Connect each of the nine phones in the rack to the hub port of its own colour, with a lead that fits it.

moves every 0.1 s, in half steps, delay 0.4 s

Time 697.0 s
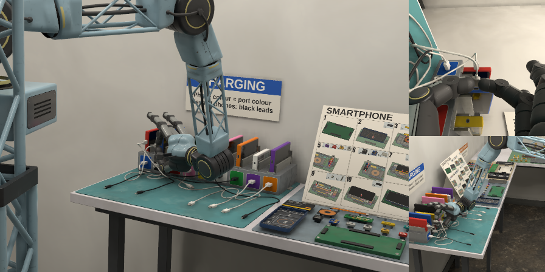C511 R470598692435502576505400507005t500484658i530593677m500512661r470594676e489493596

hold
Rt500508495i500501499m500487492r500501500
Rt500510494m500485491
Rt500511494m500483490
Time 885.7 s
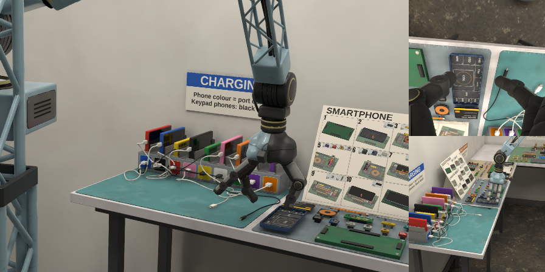C511 R546605585503600508409500542060t500455671i530625657m500538667r470624657e506446518

R474508524498496498500t500503500m500490500
R475508519t500503501m500495500
R477508517498498500500t500504501m500495500
R482506514t500504501m500496500
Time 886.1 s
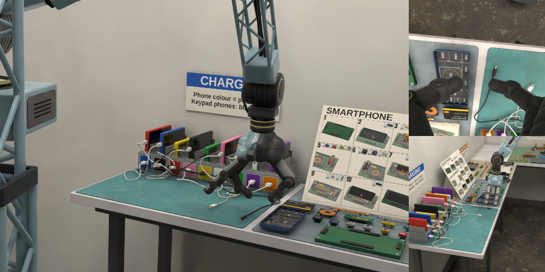C511 R540606590503600506409500540036t500467657i530625657m500526660r470624657e505445525

R486508513498498500500t500506501m500497500
R488508511t500505501
R489508508t500505500
R493506506498498500500t500505500
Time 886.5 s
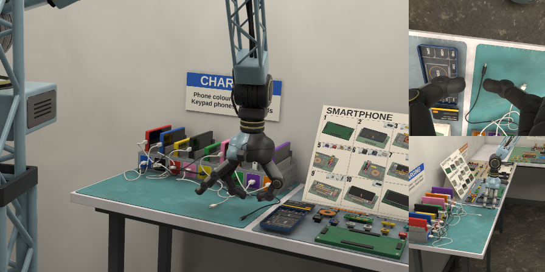C511 R535608594503600504408501539024t500471657i530625657m500519660r470624657e504445531

R496506503t500505500
R498504502t500501499m500498499
Rt500503498i500496504m500493497r500496503
Rt500502500i500500499m500500501r500501500
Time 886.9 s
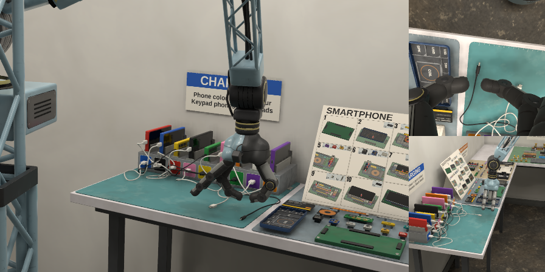C511 R533610596503600503407502538017t500476658i530625657m500516660r470624657e504446534

Rt500503499i500498501m500497499r500499501
R500502500t500501501i500502498m500504502r500503498
R500508500
R498514502m500503501
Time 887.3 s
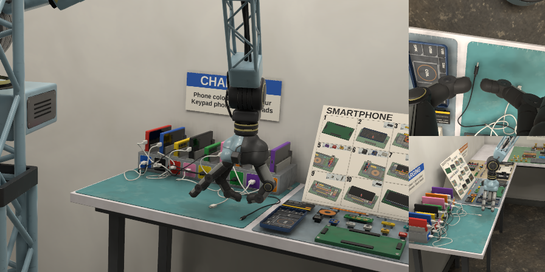C511 R532610597503600503407502537010t500480657i530623658m500513659r470622659e504447535

R498524502
R498534502
R500534500500502500500
R500530500
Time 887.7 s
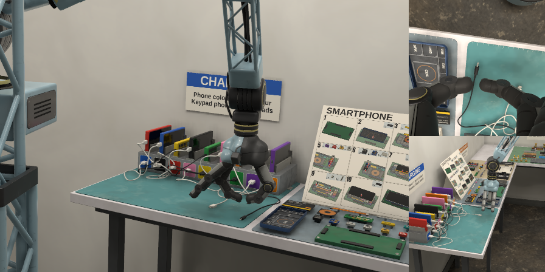C511 R533611597503600503407502537011t500481658i530625657m500516660r470625657e505448535

R500524500
R500518500
R500510500
hold
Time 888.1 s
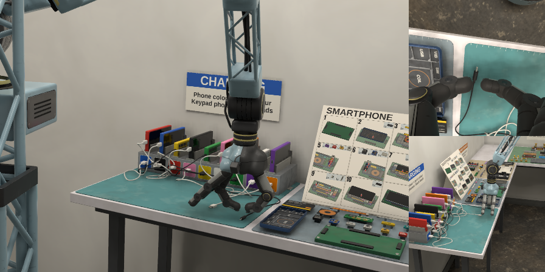C511 R532618597503600503407502538012t500481658i530625657m500516660r470625657e506453538

hold
R500502500t500503500m500498500
Rt500506500m500495500
R500502500m500495500
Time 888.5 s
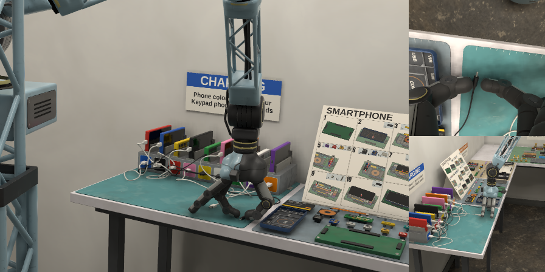C511 R533621597503600503407502538012t500481658i530625657m500516660r470625657e507454540

Rt500505500m500495500
Rt500499500m500498500
Rt500501498i500498502m500496497r500499501
Rt500502498i500494505m500495497r500496503
Rt500503498i500493506m500495497r500495504
